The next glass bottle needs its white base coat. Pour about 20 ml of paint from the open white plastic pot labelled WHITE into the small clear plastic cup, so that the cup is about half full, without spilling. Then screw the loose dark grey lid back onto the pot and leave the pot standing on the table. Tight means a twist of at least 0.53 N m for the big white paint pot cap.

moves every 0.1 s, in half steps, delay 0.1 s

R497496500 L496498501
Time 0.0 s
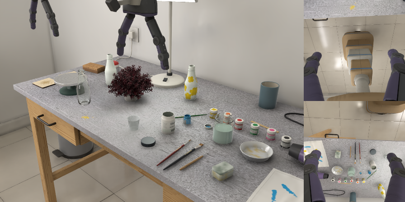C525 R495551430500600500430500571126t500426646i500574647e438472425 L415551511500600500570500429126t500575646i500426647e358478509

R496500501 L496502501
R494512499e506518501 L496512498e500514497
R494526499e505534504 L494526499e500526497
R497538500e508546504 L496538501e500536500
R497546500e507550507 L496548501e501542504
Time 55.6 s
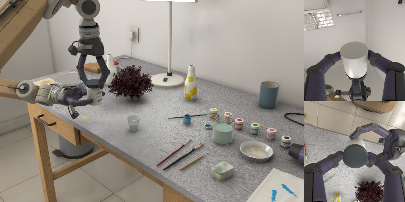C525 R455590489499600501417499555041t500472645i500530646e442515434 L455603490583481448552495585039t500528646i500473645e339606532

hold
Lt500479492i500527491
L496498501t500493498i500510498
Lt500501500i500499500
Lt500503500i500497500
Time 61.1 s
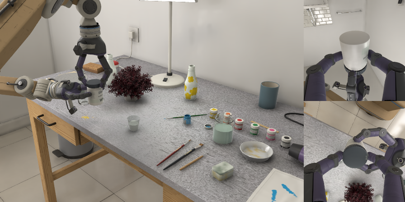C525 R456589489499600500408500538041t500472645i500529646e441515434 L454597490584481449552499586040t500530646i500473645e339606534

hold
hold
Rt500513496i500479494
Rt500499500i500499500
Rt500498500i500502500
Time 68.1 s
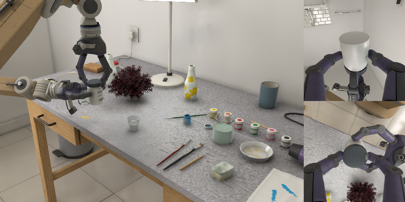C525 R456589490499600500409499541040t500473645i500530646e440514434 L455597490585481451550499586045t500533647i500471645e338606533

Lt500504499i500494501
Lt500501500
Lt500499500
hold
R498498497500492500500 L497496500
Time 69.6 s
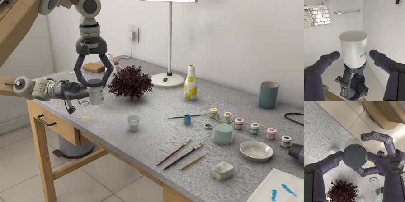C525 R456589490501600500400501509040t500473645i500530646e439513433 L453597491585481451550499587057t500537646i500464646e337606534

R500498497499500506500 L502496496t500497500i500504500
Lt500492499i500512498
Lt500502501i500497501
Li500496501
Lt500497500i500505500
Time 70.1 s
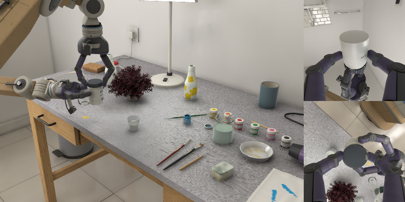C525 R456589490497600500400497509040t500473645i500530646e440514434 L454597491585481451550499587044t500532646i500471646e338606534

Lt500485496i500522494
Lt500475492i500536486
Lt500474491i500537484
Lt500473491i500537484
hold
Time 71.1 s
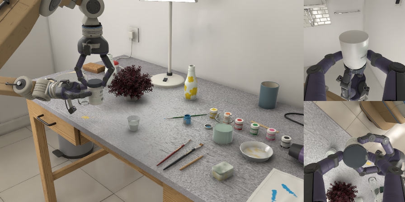C525 R456589490497600500400497509040t500473645i500530646e440514434 L454597491585481451550499587040t500529645i500473646e338606534

Rt500498500i500502500
Rt500496500i500504500
Rt500493500i500506500
hold
Ri500503500
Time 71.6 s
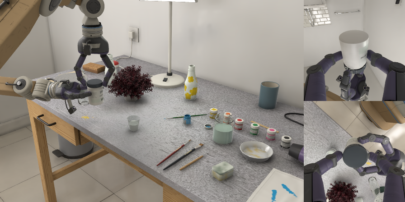C525 R456589490497600500400497509050t500468646i500534647e440514434 L454597491585481451550499587040t500529645i500473646e337606534

Ri500501500
Ri500499500
hold
R496498498502500499500
R494496499501498494500
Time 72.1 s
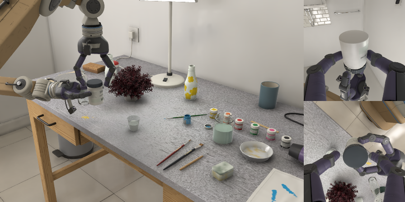C525 R456589490497600500400497509056t500464646i500536647e440514434 L454597491585481451550499587040t500529645i500473646e337606534

R494496499
R494498499500498497500
hold
hold
hold
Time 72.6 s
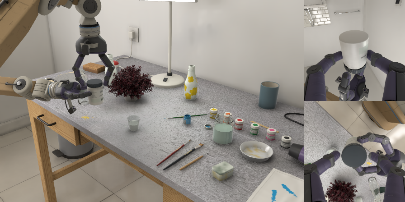C525 R456589490500600500400500508056t500464646i500536647e439513434 L454597491585481451550499587040t500529645i500473646e337606534

Rt500505500i500495500
hold
Rt500505500i500495500
Rt500505500i500495500
Rt500505500i500495500
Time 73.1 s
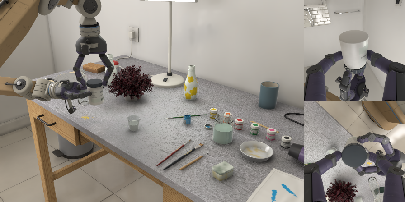C525 R456589490500600500400500508047t500468646i500532647e439513434 L454597491585481451550499587040t500529645i500473646e337606534

Rt500501500i500499500
Rt500509498i500484496
Rt500519494i500470489
Rt500527490i500461483
Ri500463484
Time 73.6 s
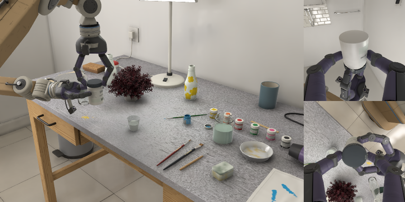C525 R456589490500600500400500508041t500471646i500528646e439513434 L454597491585481451550499587040t500529645i500473646e337606534

Rt500527490i500462484
hold
hold
R498496497500512500500
R499498498499524498500
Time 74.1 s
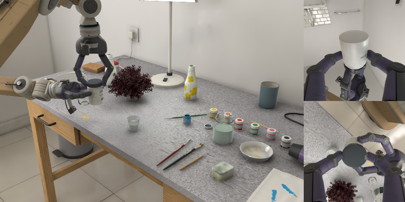C525 R456589490500600500400500508040t500471645i500528646e439513434 L454597491585481451550499587040t500529645i500473646e337606534

R499498498499528498500
R499498498500526500500
R498498497500518500500
R498498497500508500500
Lt500472490i500534487
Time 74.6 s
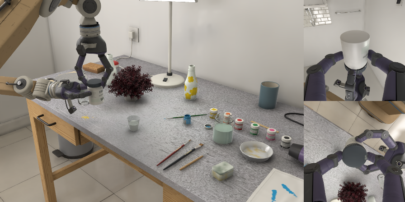C525 R456589490500600500404500527041t500471645i500528646e439514435 L454597491584481450551499586040t500531646i500474645e338606534

hold
R499498496500504500500
R499498498500514500500
R499498498500522500500
R499498498500518500500
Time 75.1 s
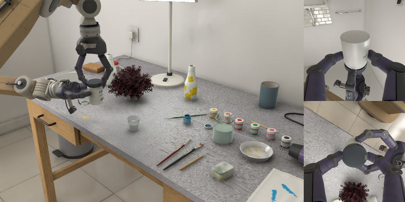C525 R456589490500600500405500530041t500471645i500528646e439514435 L454597491584481450551499586040t500531646i500474645e338606534

hold
hold
R499498498500512500500
R499498498500518500500
R499498498502514499500
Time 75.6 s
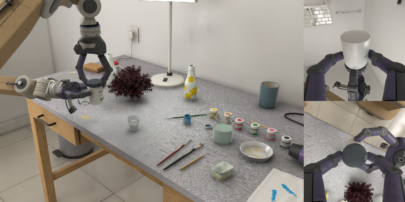C525 R456589491500600499408500538041t500471645i500529646e439515436 L454597491584481449551499586040t500531646i500475644e338606534

Lt500471489i500532489
hold
hold
R499498496500512500500
R499498496500518500500
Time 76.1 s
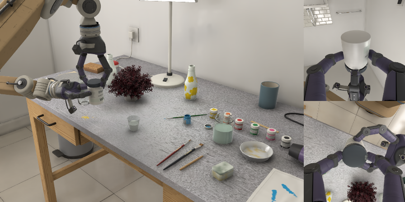C525 R456589491500600500409500542041t500471645i500529646e440515435 L454597491584481449552500586040t500532647i500475644e338606534

hold
R499498496500508500500
hold
hold
R494498499500504500500 Lt500478492i500525492
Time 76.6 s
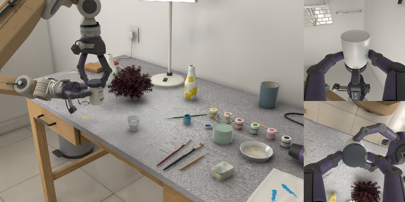C525 R456589490500600500412500548041t500471646i500528646e440515435 L454597491584481449551499586040t500530646i500474645e338606534

Lt500493499i500509498
Lt500502501i500500499
Lt500504501i500498500
R496498498 Lt500505500i500496500
Lt500517499i500481501
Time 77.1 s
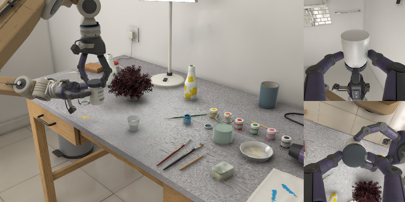C525 R456589490500600500413501549040t500471646i500528646e440515436 L454597491585481450550499586044t500533647i500473645e337606534

Lt500522499i500473501
Lt500516499i500479501
hold
hold
Lt500499500
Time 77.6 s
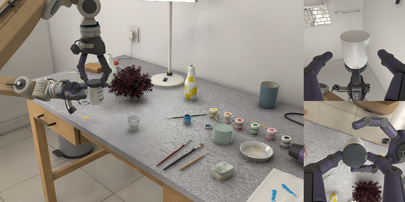C525 R456589490500600500413500549040t500471645i500528646e440516436 L454597491585481451550499587090t500554646i500448646e337606534

hold
hold
hold
hold
hold
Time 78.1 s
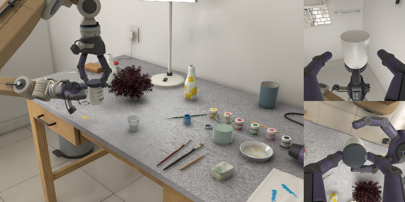C525 R456589490500600500413500549040t500471645i500528646e440516436 L454597491585481451550499587089t500553646i500448646e337606534

L494496499
L474502511
R500500497 L450508526
R518516494 L432512536
R539538492 L424516542
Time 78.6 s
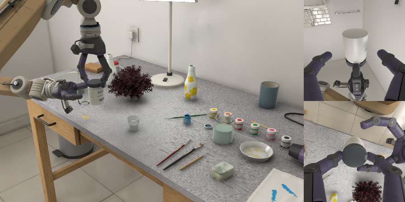C525 R457590490500600500413500549040t500471645i500528646e441517436 L447598495585481451550499587089t500553646i500447646e328607538

R559556490 L430514540
R572570488 L440510533
R577576484 L464506518
R576576486
R570578487e526576519
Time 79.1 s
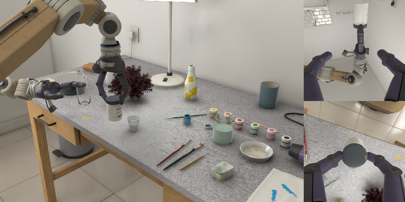C525 R472605488500600499413500549040t500471645i500528646e449526437 L433602503585481451550500587089t500553646i500447646e316607542

R558574488e517576520
R540560491e510564517
R520540493e501546512 L498496497
R507524495e500534510
R500514497e497520507
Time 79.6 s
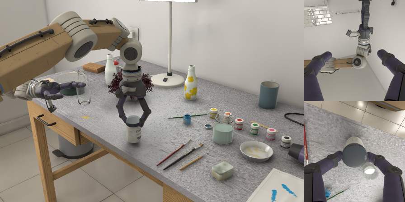C525 R485623486500600499413500549040t500471645i500528646e453542440 L433602503585481451550499587089t500553646i500447646e315607542

hold
hold
hold
R497498495
Rt500520493i500470489
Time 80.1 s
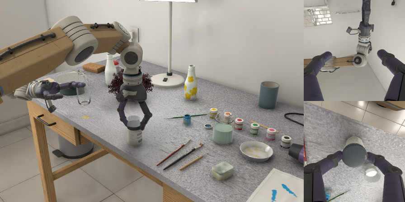C525 R486625487500600500413500549040t500471645i500528646e454544441 L433602503585481451550499587089t500553646i500447646e315607542

Rt500507499i500489498
Rt500499500i500501500
Rt500497500i500503500
Rt500495500i500505500
Rt500483500i500517500
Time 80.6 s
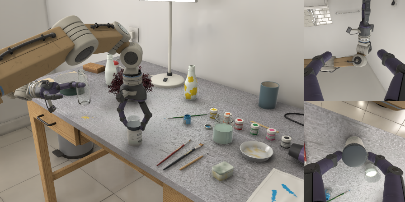C525 R486625486500600500413500549045t500469646i500531647e454544440 L433602503585481451550499587089t500553646i500447646e315607542

R497496495t500480500i500520500
R497486495t500485500i500516500
R497474495
R495462493t500499500i500502500
R493450490
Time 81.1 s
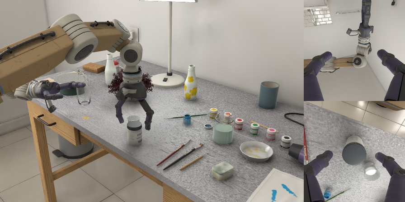C525 R486622486500600500413500549085t500449646i500550647e453541440 L433602503585481451550499587089t500553646i500447646e315607542

R488440486
R482432481
R475428476
R474430470
R473442472e495452472
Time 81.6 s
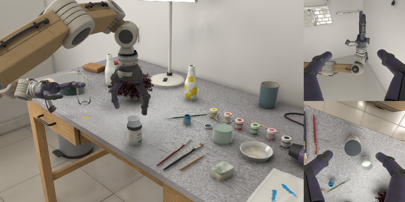C525 R482605483501600500413501549085t500449646i500550647e453528433 L433602503585481451550499587089t500553646i500447646e315607542

R478458476
R486476483
hold
hold
R498498497
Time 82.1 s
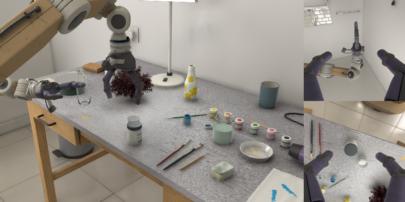C525 R479598479500600500413500549085t500449646i500550647e453522429 L433602503585481451550499587089t500553646i500447646e316607542

hold
hold
hold
hold
hold
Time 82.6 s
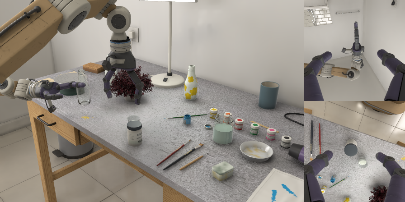C525 R479598479500600500413500549085t500449646i500550647e453522430 L433602503585481451550499587089t500553646i500447646e316607542

hold
hold
hold
hold
hold
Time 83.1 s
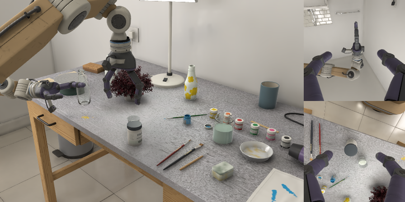C525 R479598479500600500413500549085t500449646i500550647e453522430 L433602503585481451550499587089t500553646i500447646e316607542

hold
hold
hold
hold
hold
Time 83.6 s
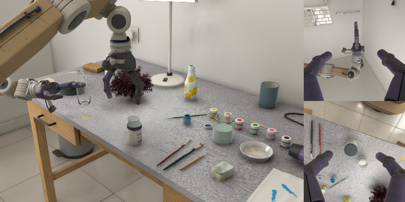C525 R479598479500600500413500549085t500449646i500550647e453522430 L433602503585481451550499587089t500553646i500447646e316607542

done
